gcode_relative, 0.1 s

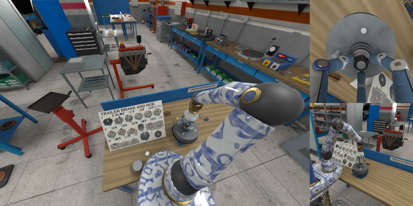R 350 -198 983, 0 1 -100, -32 95 1, 37, tips 0 -27 147, 23 13 147, -23 13 147. Base. Head -15 46. Camera 18 130 1616, 67 -18 -72, -26 -97 0

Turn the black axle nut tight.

G91 G1 X-0.2 Y-0.6 Z-0.1 A0.0 B0.1 C2.7 S27.9
M100 (thumb) 0.0 1.0 0.0
M100 (index) -1.0 -0.5 0.0
M100 (middle) 1.0 -0.5 0.0
